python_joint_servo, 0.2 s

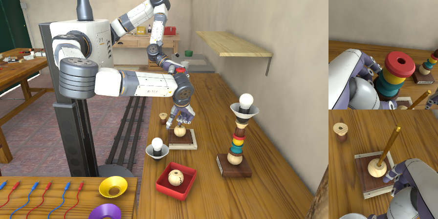R joints 86 58 -99 92 112 -62 -26, 508 -252 137, -35 -4 -94, 50 84 -22, 44, tips 15 6 124, 15 88 125, 7 44 74, -10 40 66, -21 39 60. L joints 123 13 -136 126 18 -53 -169, 510 -51 249, 24 -73 -64, -95 -31 0, 30, tips 14 -15 124, 14 -77 125, 7 -45 63, -10 -43 56, -22 -42 51. Torso joints 743. Base. Camera 576 -1014 588, -13 89 -45, 99 15 1
right.servo_j([1.499, 1.010, -1.721, 1.613, 1.958, -1.085, -0.451])
right.gripper.move(0.044)
right.move_thumb(0.015, 0.006, 0.124)
right.move_index(0.015, 0.088, 0.125)
right.move_middle(0.007, 0.044, 0.074)
right.move_ring(-0.010, 0.040, 0.066)
right.move_little(-0.021, 0.039, 0.060)
left.servo_j([2.154, 0.229, -2.380, 2.196, 0.322, -0.918, -2.942])
left.gripper.move(0.030)
left.move_thumb(0.014, -0.015, 0.124)
left.move_index(0.014, -0.077, 0.125)
left.move_middle(0.007, -0.045, 0.063)
left.move_ring(-0.010, -0.043, 0.056)
left.move_little(-0.022, -0.042, 0.051)
torso.move(0.743)
base.move(0.000, 0.000, 0.000)

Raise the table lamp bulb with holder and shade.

right.servo_j([1.585, 1.057, -1.782, 1.724, 1.837, -1.146, -0.437])
right.move_thumb(0.015, 0.007, 0.124)
left.servo_j([2.152, 0.216, -2.374, 2.186, 0.332, -0.919, -2.942])
left.gripper.move(0.015)
left.move_thumb(0.015, -0.037, 0.120)
left.move_index(0.017, -0.055, 0.120)
left.move_little(-0.022, -0.042, 0.050)
